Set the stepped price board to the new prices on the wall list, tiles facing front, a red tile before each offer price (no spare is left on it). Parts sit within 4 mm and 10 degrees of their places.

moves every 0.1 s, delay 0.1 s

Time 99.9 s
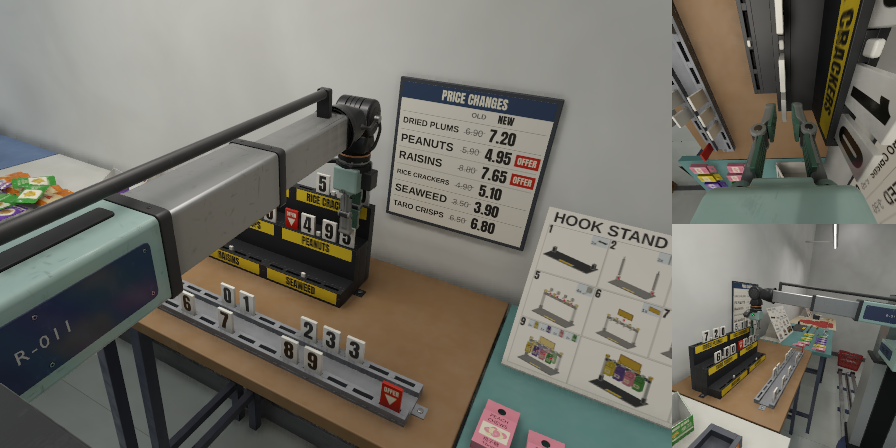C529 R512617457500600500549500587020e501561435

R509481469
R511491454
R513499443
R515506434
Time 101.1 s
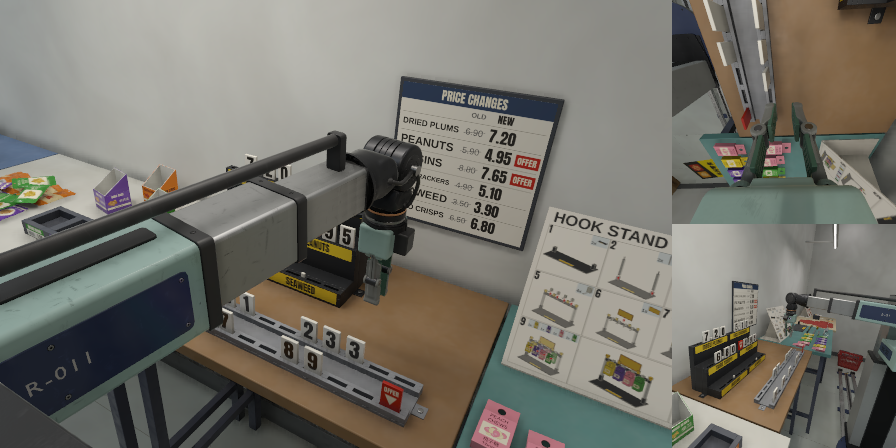C529 R523624398500600500549500587020e507568379

R514530434
R514532441
R512534450
R510536466
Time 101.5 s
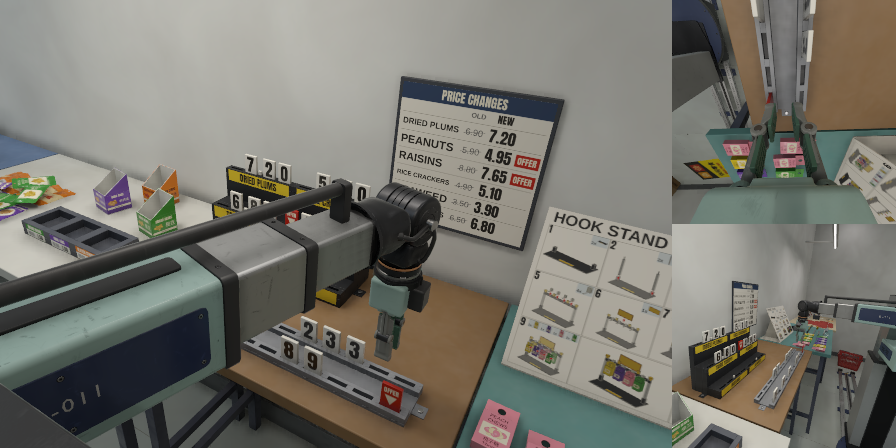C529 R527635378500600500549500587020e509577361

R508535479
R505530491
R503522497
R501513499
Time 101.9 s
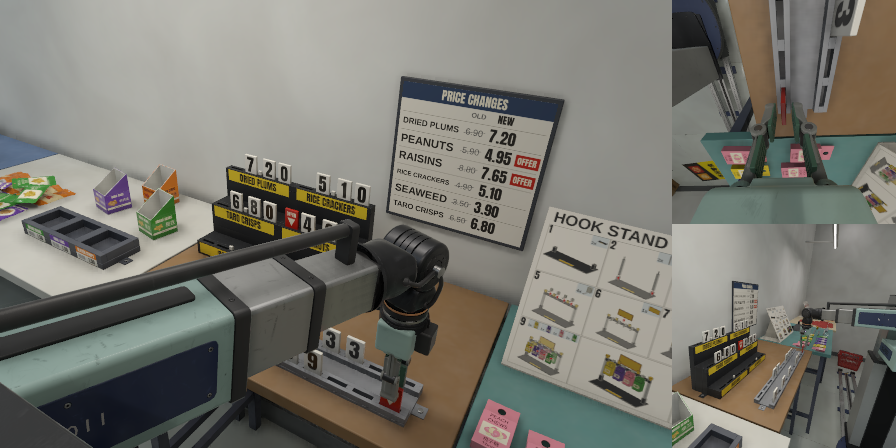C529 R529645373500600500549500587020e510585356

hold
hold
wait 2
R500500500500500500480
hold
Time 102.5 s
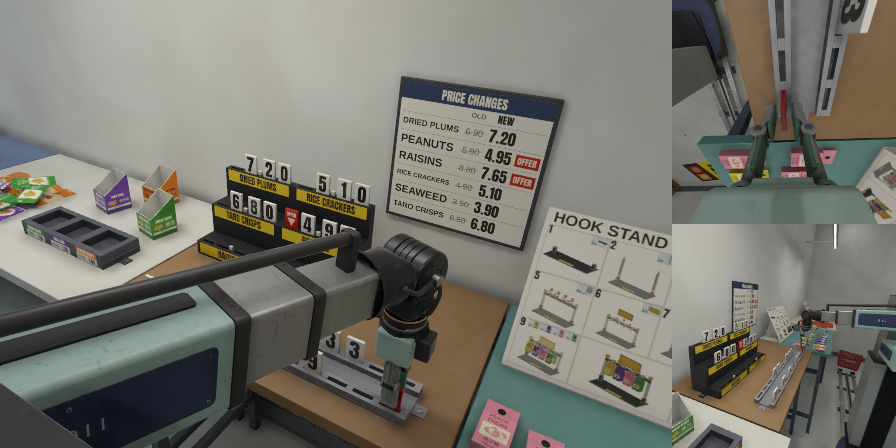C529 R529646373500600500549500587020e510586356

hold
hold
hold
hold
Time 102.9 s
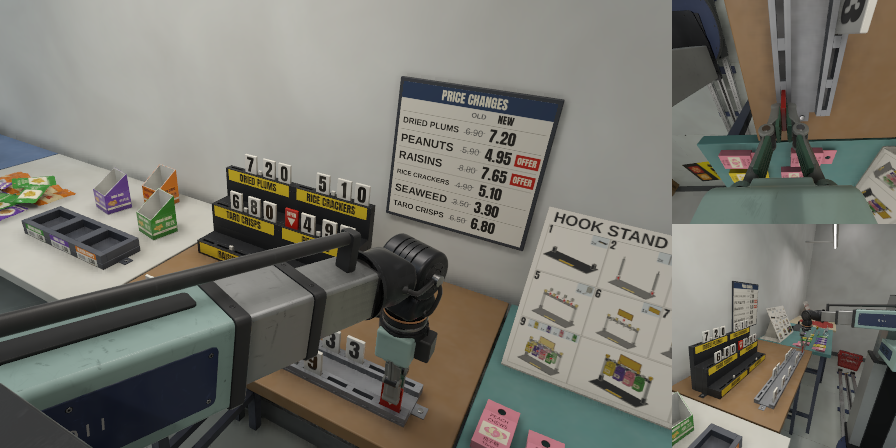C529 R529646373500600500549500587005e510586356

R500495500
R500488500
R499480501
R498476502
R491475509
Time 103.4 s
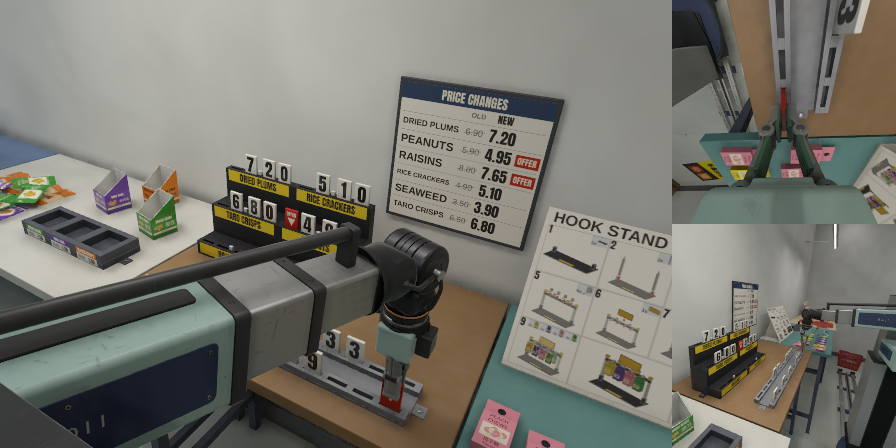C529 R529642373500600500549500587005e510582356

R481477519
R469478532
R459479542
R453481549
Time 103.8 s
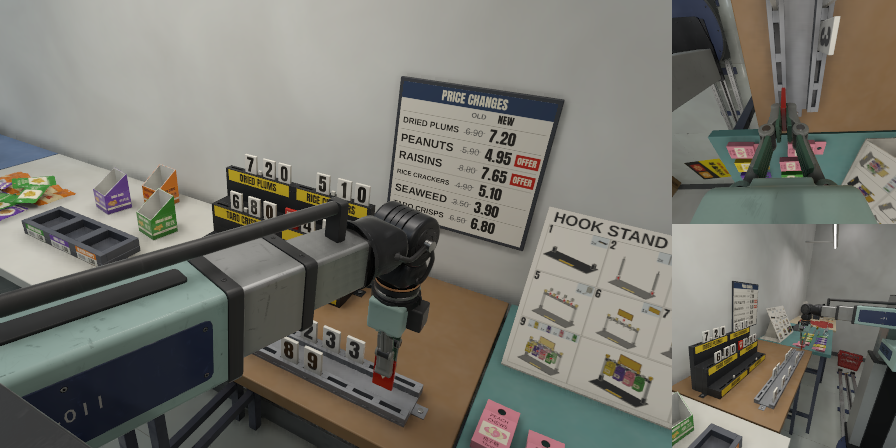C529 R522635380500600500549500587005e503576364

R450483552
R449486554
R449489554
R450492555
